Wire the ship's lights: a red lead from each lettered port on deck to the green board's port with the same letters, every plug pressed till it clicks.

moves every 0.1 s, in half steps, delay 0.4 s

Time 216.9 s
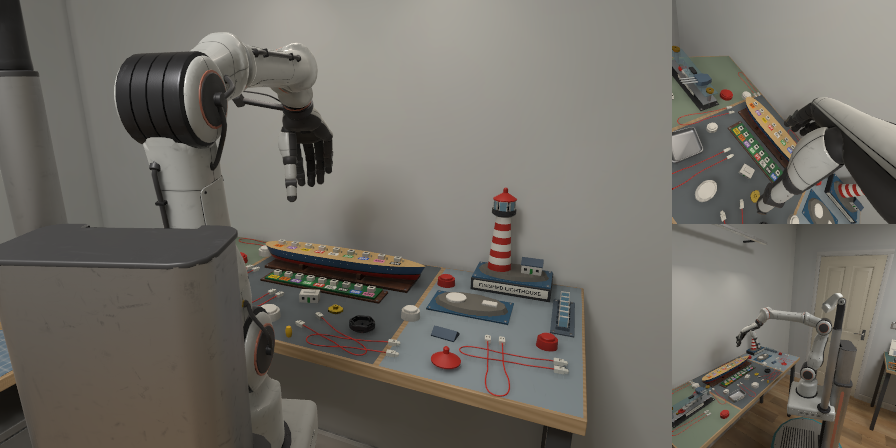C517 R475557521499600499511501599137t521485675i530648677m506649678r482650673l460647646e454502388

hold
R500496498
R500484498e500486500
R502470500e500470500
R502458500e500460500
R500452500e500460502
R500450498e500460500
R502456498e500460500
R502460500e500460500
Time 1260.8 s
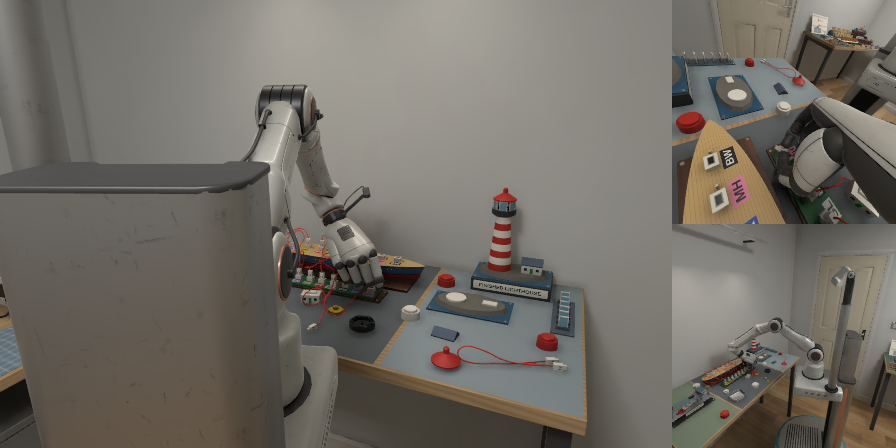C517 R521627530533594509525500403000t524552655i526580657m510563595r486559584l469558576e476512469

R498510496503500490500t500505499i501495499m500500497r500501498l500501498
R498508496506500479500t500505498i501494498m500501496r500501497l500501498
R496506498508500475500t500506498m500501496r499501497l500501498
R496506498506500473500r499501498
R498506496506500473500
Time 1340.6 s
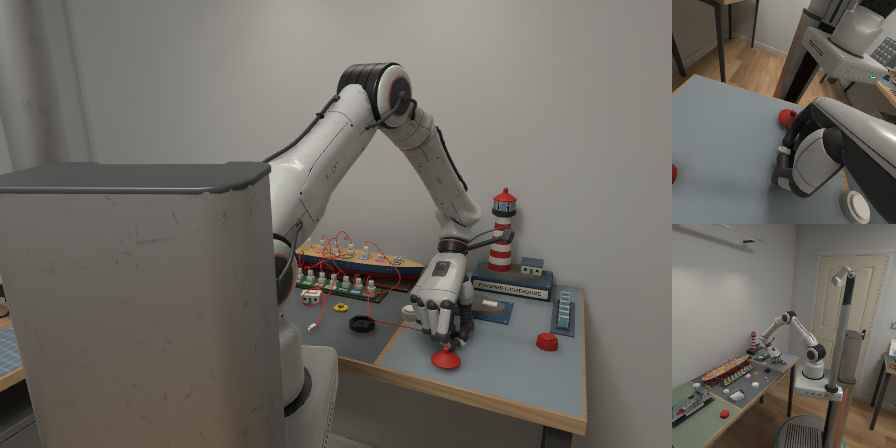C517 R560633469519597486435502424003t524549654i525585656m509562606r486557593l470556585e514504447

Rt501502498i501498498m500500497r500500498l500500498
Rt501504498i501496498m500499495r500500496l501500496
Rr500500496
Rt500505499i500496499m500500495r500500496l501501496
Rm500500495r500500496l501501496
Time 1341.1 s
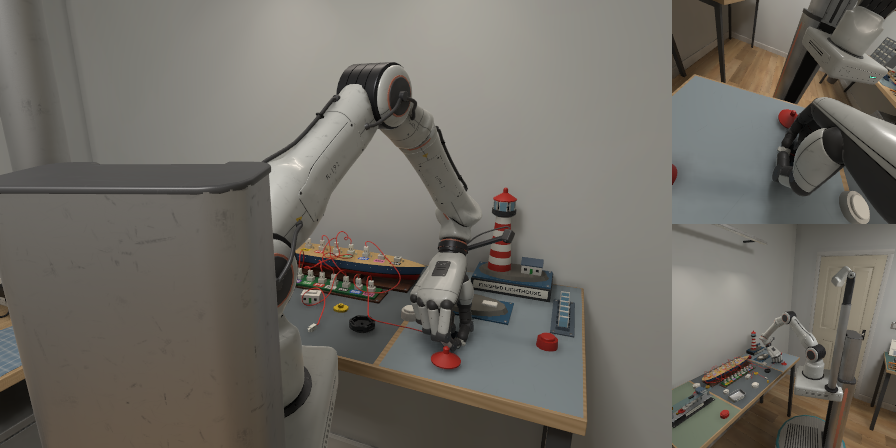C517 R560633469519597486435502424000t524551654i526582656m509562606r486557593l470556585e514504447

Ri501495498m500500496r500501496
Rt501505498m500500496r500501496l500501497
Rm500500496r500501496l500501497
Rm500500496r499501496l500501497
R502496496m500501496l500501497
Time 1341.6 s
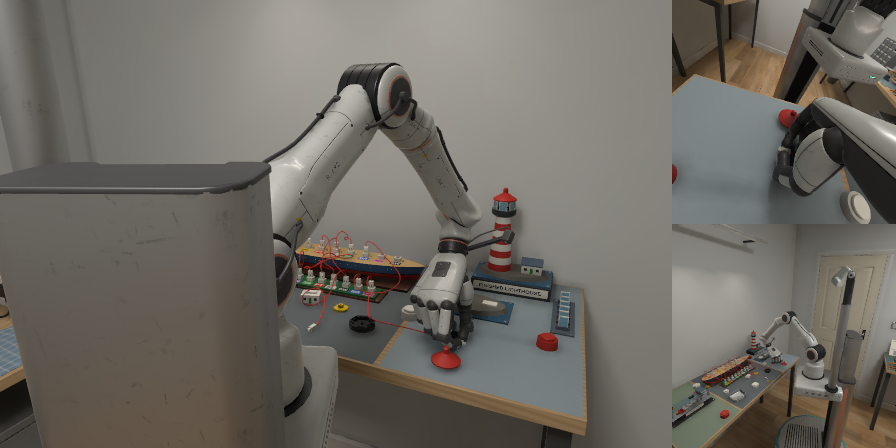C517 R560634469519597486435502424000t524552654i526581656m509561598r486557587l470557579e514504447

R507492491r499502498
R517490485t500504499m500502498r500502498l500501498
R520494478t500502499i500497499r500502499l500501499
R517500483t500501500i500498500m500501502r500501501l501500501
R511506489m500500504r500500503l501499503
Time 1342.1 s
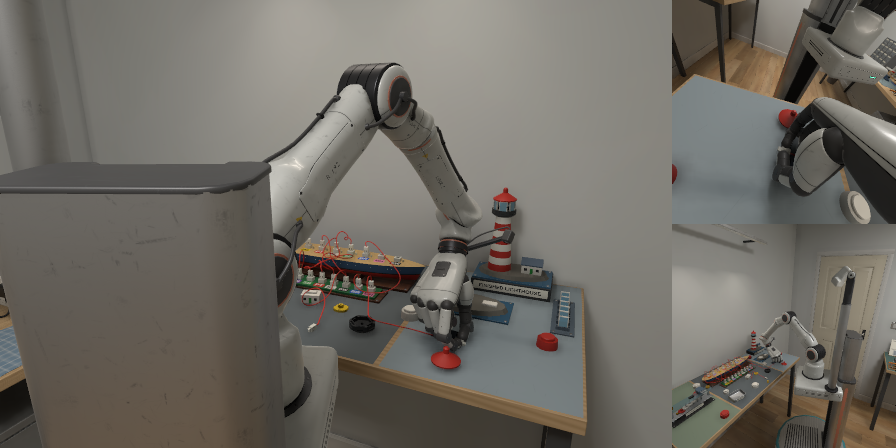C517 R561633469519597486435502424000t525552654i526581656m509561591r486558581l469558574e515504447

R506504494i500498499r500499503
Rt501503499i500497499m500499503r500499502l501499502
R498500498
hold
Rt500502499i500498499
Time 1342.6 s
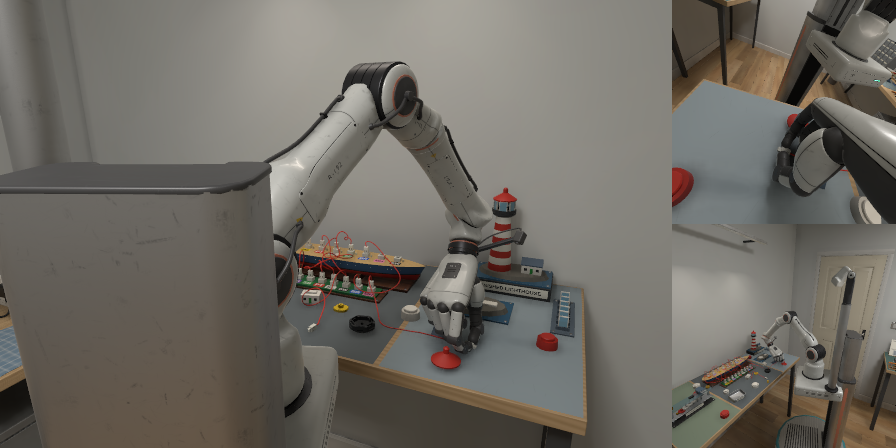C517 R565633465518597487435502424000t524551654i526581657m509563592r486560581l469559574e517504445

Rt500501500i500499500
Rt500499500i500501500
Rt500498500i500502500
Rt500498500i500502500
Rt500497500i499503500m500500499
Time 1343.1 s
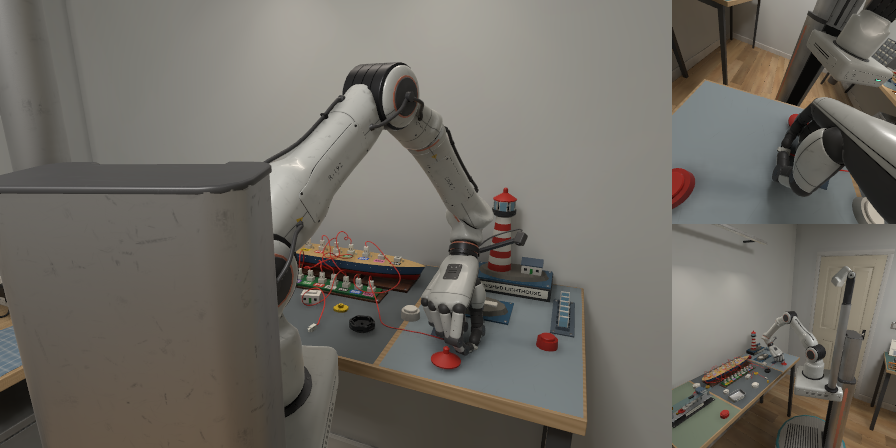C517 R565633465519597486435502424000t524552654i526581657m509562594r486559584l470558576e517504445

Rt500496500i499504500
Rt500496500i499504500
Rt500497500i499504500
Ri499503501
hold
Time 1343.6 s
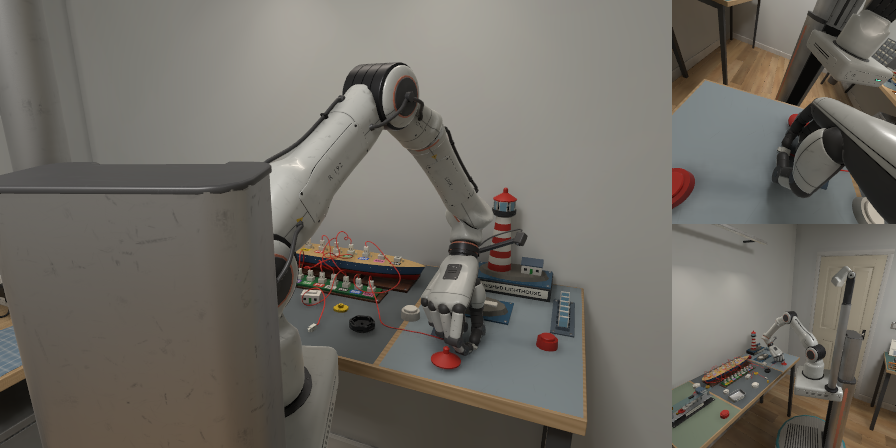C517 R565633465519597486435502424002t524549654i526583656m509562594r486559584l470558576e517504445

Rt500501500
hold
R498498498i500501501
hold
R494498502i500500501
R490498505
R492500505
R498504500
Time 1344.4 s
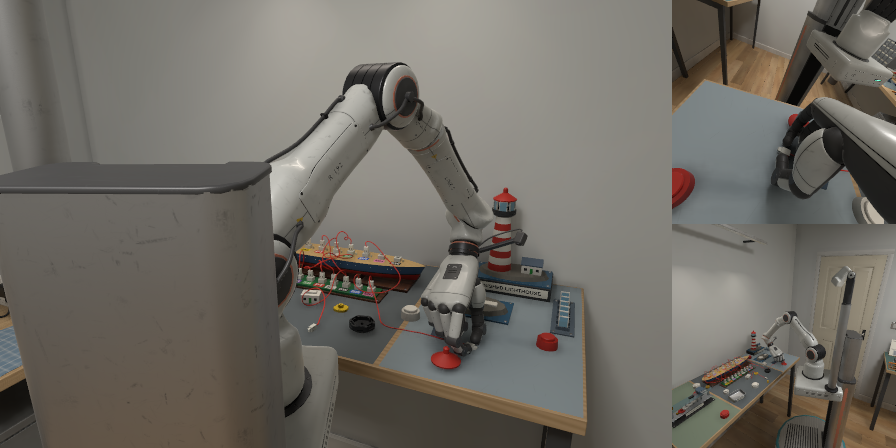C517 R565633465518597486435502424007t524546654i525587656m509562594r486559584l470558576e517504445

hold
Ri499500501
hold
hold
Rt500504501i500496501m500500512r500498510l500498509
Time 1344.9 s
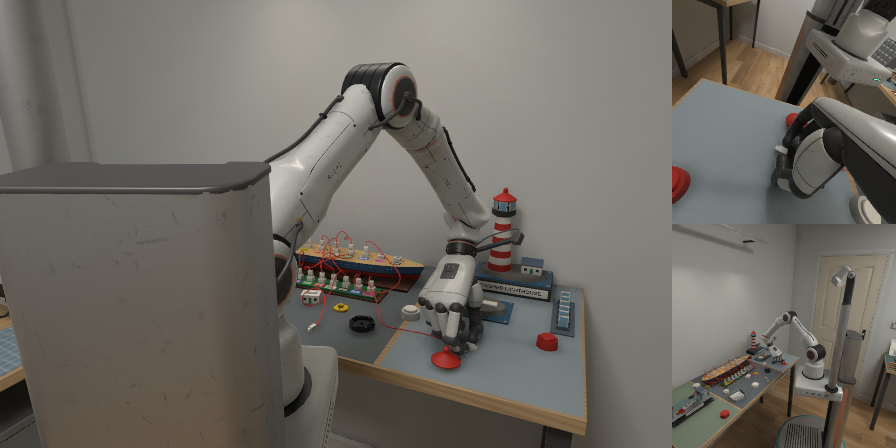C517 R564633466519597486435502424007t524546654i525586656m509562594r486559584l470558576e516504445

hold
Rt500504500i501495500
Rt500503500i501495500
Rt500503500i501495500
Rt500500499i500499499
Rt500502498i500498498m500500497r500500497l501500498
Rt500504497i500496497m500499495r500500496l501501496
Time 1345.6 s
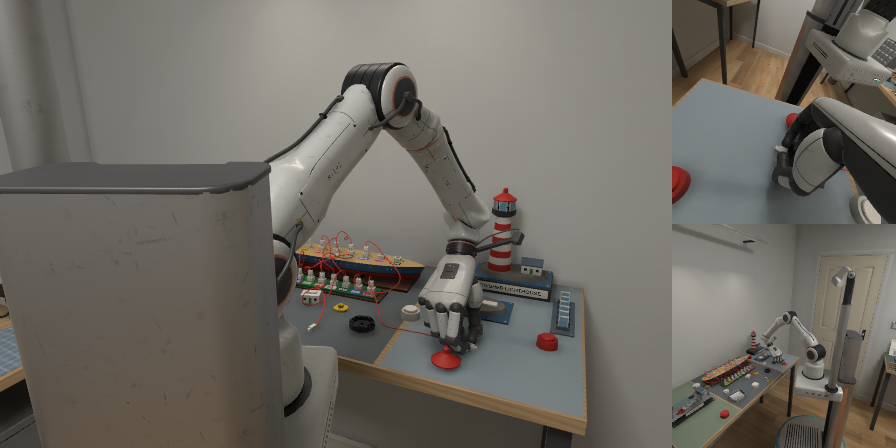C517 R564633466519597486435502424000t525550655i526581656m509562605r486557593l469556584e516504445

Rr500500496
Rt501505499m500500495r500500496l501501496
Ri501496499m500500495r500500496l501501497
Rm500500496r500501496l501501497
Rm500500496r500501496l500501497
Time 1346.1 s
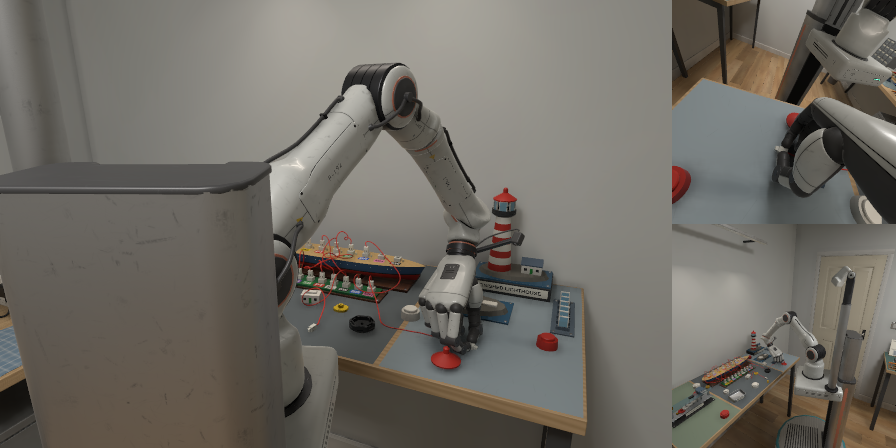C517 R564634466519597486435502424000t525551653i526580655m509562602r486557590l470556581e516504445

R498490498500500498500m500500496r499501496l500500497
R498472500502500496500i500495498m500500496r499501496l500501497
R496446504508498495500t500502499i500497499m500501496l500501497
R493426511514494497500t500501499i500498499m500502498r500502499l500501499
R488416521526486502500m500501501r500502501l500499501
